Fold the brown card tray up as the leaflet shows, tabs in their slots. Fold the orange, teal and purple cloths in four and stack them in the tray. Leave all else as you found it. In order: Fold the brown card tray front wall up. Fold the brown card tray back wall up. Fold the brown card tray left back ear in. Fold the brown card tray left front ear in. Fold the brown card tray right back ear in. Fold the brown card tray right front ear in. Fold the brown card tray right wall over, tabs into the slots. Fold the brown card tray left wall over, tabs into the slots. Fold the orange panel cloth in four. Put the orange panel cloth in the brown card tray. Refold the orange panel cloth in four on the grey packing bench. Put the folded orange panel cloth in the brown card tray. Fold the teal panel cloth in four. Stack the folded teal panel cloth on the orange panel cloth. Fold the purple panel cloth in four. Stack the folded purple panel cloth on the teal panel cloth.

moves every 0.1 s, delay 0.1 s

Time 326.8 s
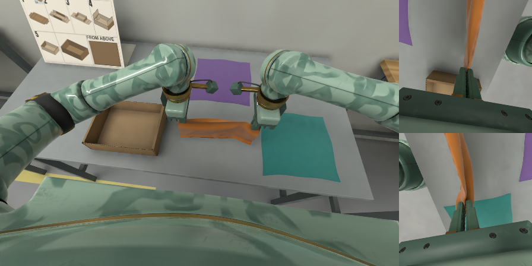C563 R543614318500600501510499600005e608561286 L487616322500600500490500401003e420578303 E507563

R498499476 L497499477e495502497
R498499479 L497499479e495500498
R498500483 L498500483e496499498
R498500485 L498500485e497500498
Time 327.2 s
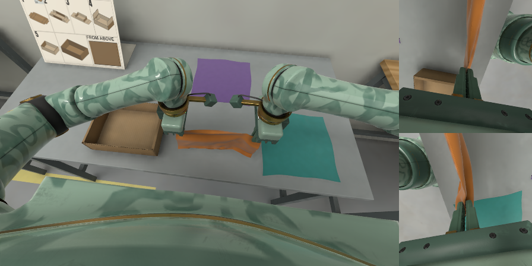C563 R542614308500600501510499600005e611561284 L486616312500600500490500401003e417578302 E507563

R499500487 L498500487
R499500488 L499501488
R499501489 L499501489
R499501490 L499501490
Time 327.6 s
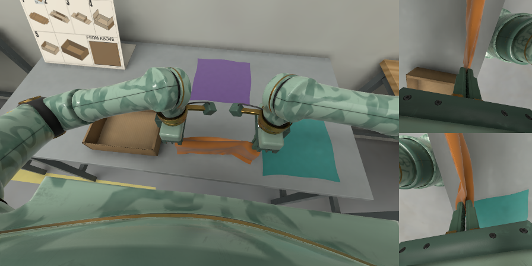C563 R542614303500600501510499600005e612561283 L486616306500600500490500401003e416578301 E507563

R499501492 L499501492
R499501494 L499502494
R500501497
R500500499
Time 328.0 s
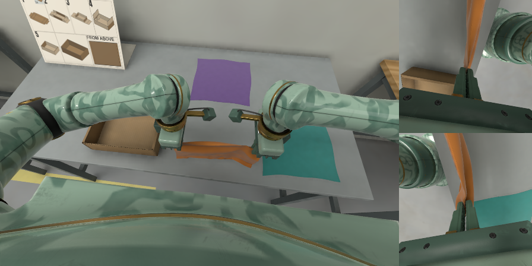C563 R541615300500600500510500600005e612561282 L485617303500600500490500401003e415579301 E507563

hold
hold
hold
hold
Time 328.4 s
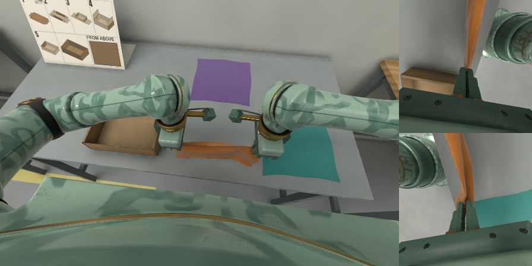C563 R541615300500600500510500600005e612562282 L485617303500600500490500401003e415579301 E507563

hold
hold
hold
hold
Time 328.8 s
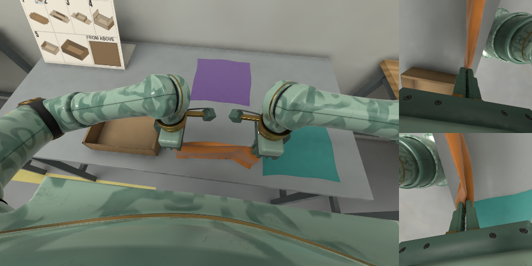C563 R541615300500600500510500600005e612561282 L485617303500600500490500401003e415579301 E507563

hold
hold
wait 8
R500505500498500500500 L500505500498500500500
R500510500496500500500 L500511500496500501500
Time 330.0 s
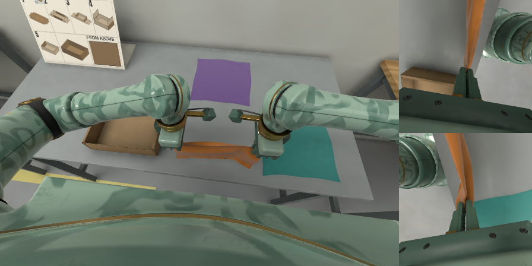C563 R541615300500600500510500600005e612561282 L485617303500600500490500401003e415579301 E507563

R501512501495500500500e498510497 L500513501496500501500
R501510503495501501500 L500511503496500500500
R501508505496501501500 L501509506496500500500
R501508508496500500500 L501507509496500500500
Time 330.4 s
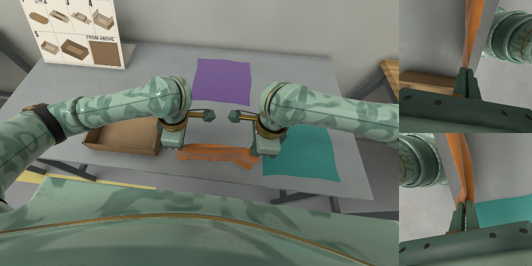C563 R542620300499600493510507599005e611565281 L485622304499600493490493401003e416582299 E507563

R502507513496500500500 L501507512496500501500e506504498
R502506516497500501500 L502506515497500501500
R502506517497500501500 L502506517497500500500
R502507516496500500500 L502506517497500500500
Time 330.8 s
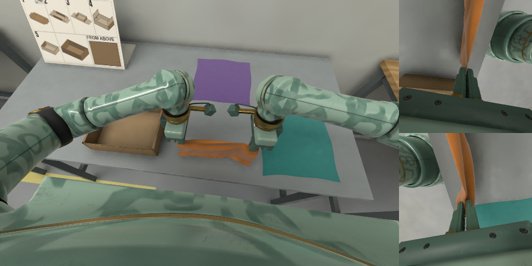C563 R542623306499599487510513599005e609566282 L486626309498599487490487401003e418583298 E507563

R501507516496500500500 L501507516496500501500
R501507515496500500500 L501507514495500501500
R502507513496500501500 L502508513495500500500
R502508513496500501500 L502508513496500500500
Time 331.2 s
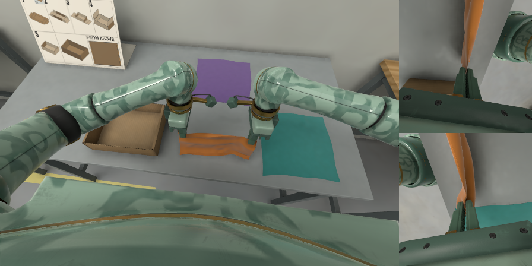C563 R543626313498598480510520597005e605567285 L487629316497598480490480402003e422583300 E507563

R502509513496500500500 L501509513496500501500
R501510513496500500500 L501510513496500501500
R501511513495500501500 L501511513496500500500e514504500
R502512513495500501500 L501511514496500500500e515504500
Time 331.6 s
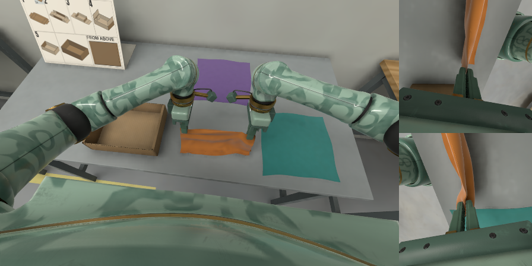C563 R543630319497596473510527596005e601568287 L487633322497596473490473404003e427584301 E507563

R502513513496500500500 L502513514496500501500e517503501
R502514513496500500500 L502514513496500501500
R501514512496500500500 L501514512496500501500
R501513511496500500500 L501513511496500500500
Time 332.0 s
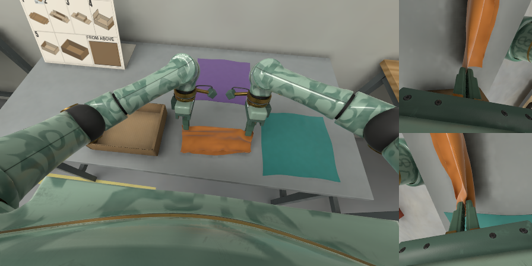C563 R544636325497594466510535593005e594571290 L488639328496594466490466406003e434585301 E507563

R501512509497500500500 L501512509497500500500
R501511509 L501511508498500501500
R501511508499500500500 L501510508498500501500
R501511507498500500500 L501510508
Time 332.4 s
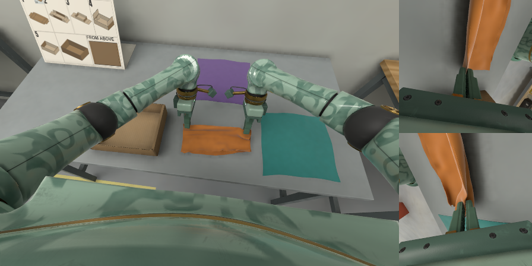C563 R545642329496592461509539591005e586573292 L488644333496592461491460409003e442584302 E507563

R501510507498500500500 L500511507499500500500
R501509506499500500500 L501510505498500500500
R501509505499500500500 L501509504498500500500
R501508504498500500500 L500508504
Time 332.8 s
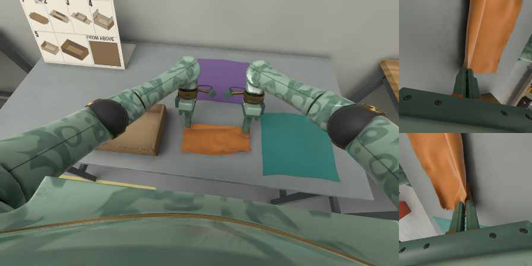C563 R545646332496590458509543590005e579574294 L489649336496590457491457410003e448582303 E507563

R500505501 L500505502499500500500
hold
hold
R500499500
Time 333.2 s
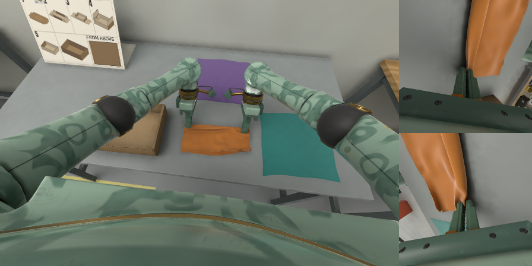C563 R545649333496590456509544589005e574574295 L489651337496590456491456411003e452581304 E507563

hold
hold
L499499498500500500511
L499498498500500500519
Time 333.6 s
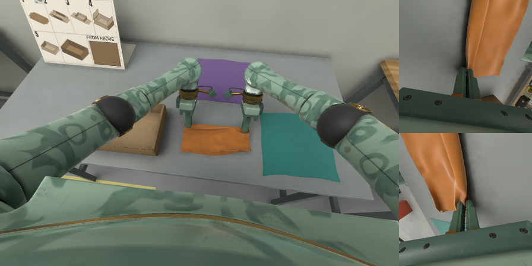C563 R545649333496590456509544589005e574574295 L489651337496590456491456411003e452581304 E507563

L499497498
L500497499501500500500
L500498501502500500500
L500499505503500500500
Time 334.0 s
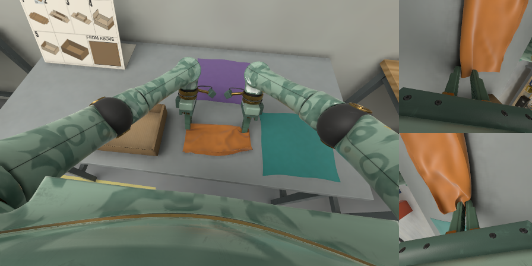C563 R545649333496590456509544589005e574574295 L489650336496590457491456411022e450582304 E507563

L501499508503500500500
L502498509503500500500
L502498510504500499500
L501498510506500499500
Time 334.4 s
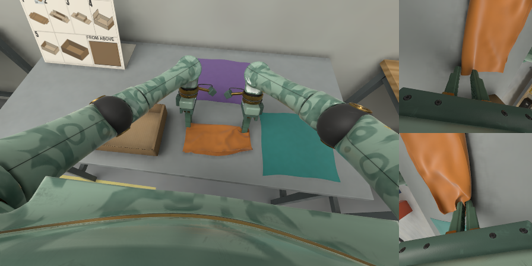C563 R545649333496590456509544589005e574574295 L489650339495592460491460409022e451581304 E507563

L500497509506500499500
L501496507506500499503
L501494505507500499500
L500491501507500499503
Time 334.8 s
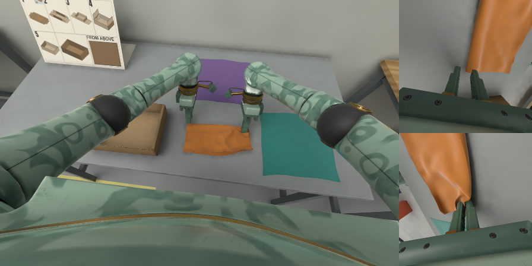C563 R545649333496590456509544589005e574574295 L489649344497595468490468406025e449581304 E507563

L499488499507500499500
L499486498508500500503
L500487498508500500500
L501490498507499499497
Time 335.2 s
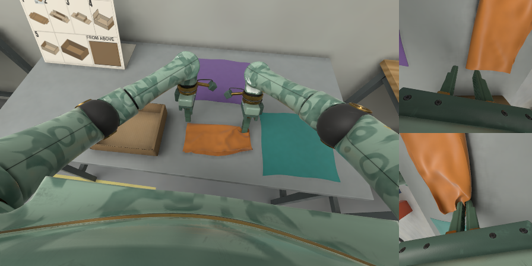C563 R545649333496590456509544589005e574574295 L489644344497598480490480403031e441583303 E507563

L502493495506493499500
L505495493505486499494
L510497490505483499500
L513497486505483499497
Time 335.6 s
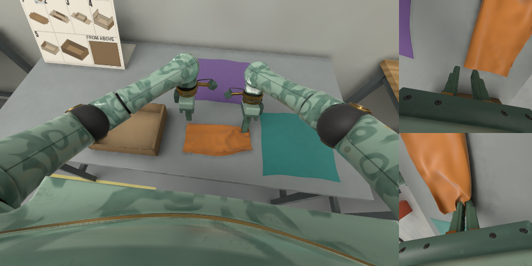C563 R545649333496590456509544589005e574574295 L491641342500599490500490401024e436585301 E507563

L517497484506483499500
L520497483506482499497
L522498482505483499500
L523498482505483499497
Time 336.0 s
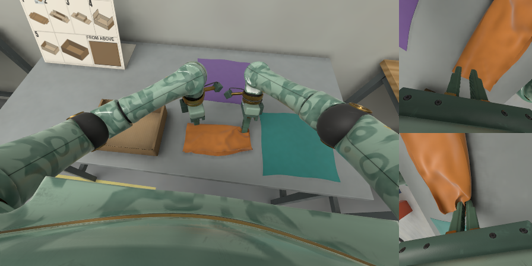C563 R545649333496590456509544589005e574574295 L498640336503600499527499404018e435589298 E507563

L524498482505483499500
L523498484505483499496
L522499486505483499500
L521499489505483499500
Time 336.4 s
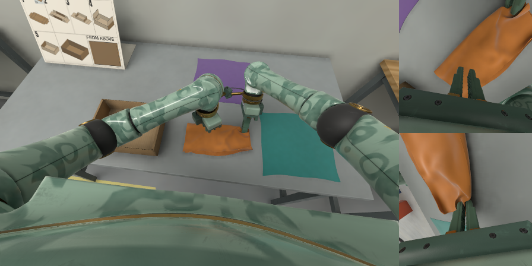C563 R545649333496590456509544589005e574574295 L508639328503600508550506414011e441592295 E507563

L521499491505484498500
L521500492504485497500
L522501493503486496500
L523501493503486496497
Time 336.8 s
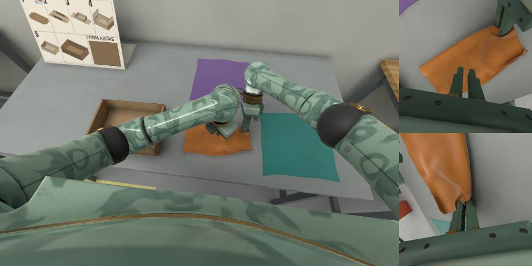C563 R545649333496590456509544589005e574574295 L517639324502599516570510429011e449594291 E507563

L523501493503486496500
L523502493504486496500
L523503494504486496500
L522502495503486495500
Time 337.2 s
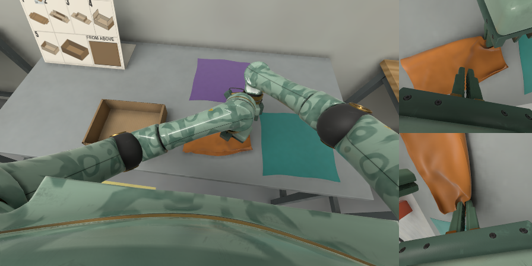C563 R545649333496590456509544589005e574574295 L527640322504598522584509447006e457595288 E507563

L521503495503486495500
L519504495503486496495
L517504496504486496500
L515504497504486496500
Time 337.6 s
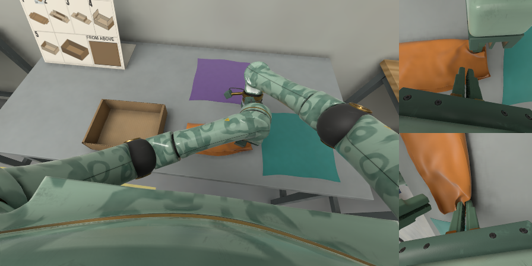C563 R545649333496590456509544589005e574574295 L537642320504596527594505467000e466595284 E507563

L512504498503486496500
L508504498503487496500e507498498
L505506499502492497500e502497503
L503507500e501496505
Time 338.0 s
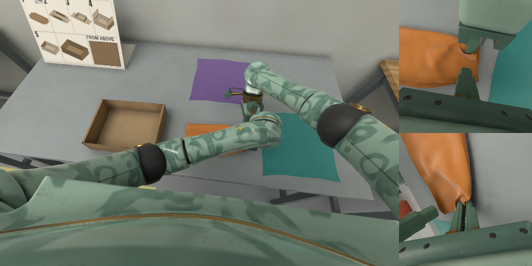C563 R545649333496590456509544589005e574574295 L542644319503594533599501488000e471594281 E507563

L503508500e501497504
L503510500
L502511500
L501511500
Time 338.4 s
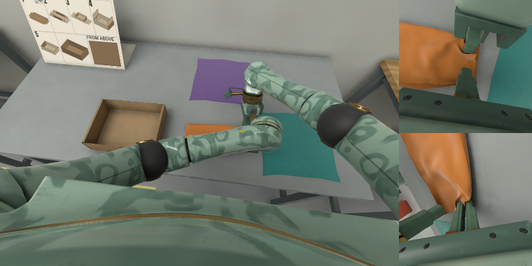C563 R545649333496590456509544589005e574574295 L543648319503594534599500490000e472593283 E507563

L501507500
hold
hold
hold
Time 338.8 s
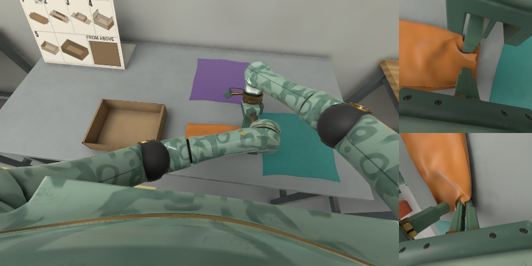C563 R545649333496590456509544589005e574574295 L544651319503594534599500490000e473593283 E507563

L499500500
L499502500
L500502500
L500502500
hold
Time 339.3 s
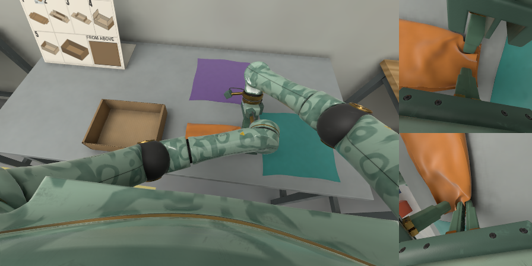C563 R545649333496590456509544589005e574574295 L544652319503594534599500490000e473593283 E507563

L500501500
L500501498
L500500496
L499501494
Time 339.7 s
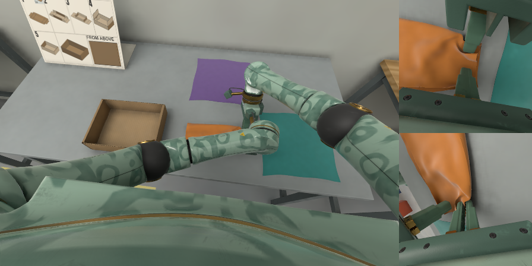C563 R545649333496590456509544589005e574574295 L544652319503594534599500490000e473593282 E507563

L499501494
L499501494
L499501494
L499501493
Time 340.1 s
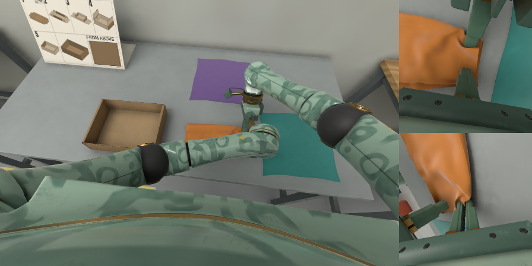C563 R545649333496590456509544589005e574574295 L544653317503594534599500490000e472594281 E507563

L499501493
L499501493
L499501493e498500500
L500501495
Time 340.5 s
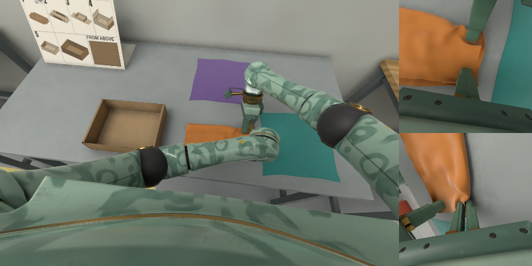C563 R545649333496590456509544589005e574574295 L543653314503594534599500490000e471595280 E507563

hold
hold
L499501499
L499501496
L499501494
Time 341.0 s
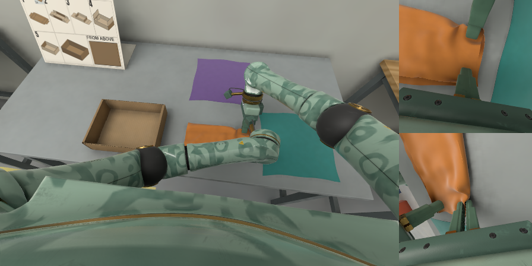C563 R545649333496590456509544589005e574574295 L543653313503594534599500490000e471595280 E507563

L499500493
L499501493
L500500500
hold
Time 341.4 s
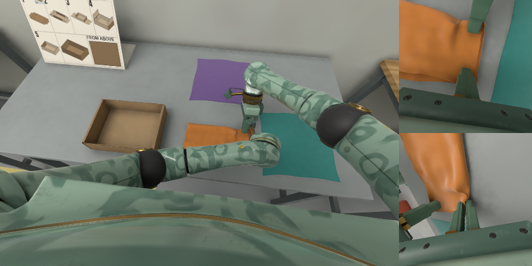C563 R545649333496590456509544589006e574574295 L543653311503594534599500490000e471596279 E507563

hold
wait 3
L500500498
L499500496498500500500
L500500500500500500500
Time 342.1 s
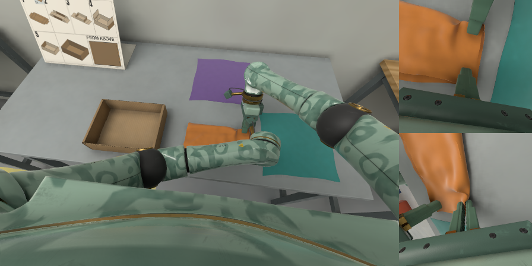C563 R545649333496590456509544589005e574574295 L543653311503594534599500490000e471596279 E507563

hold
hold
hold
hold
R500499500500500500510
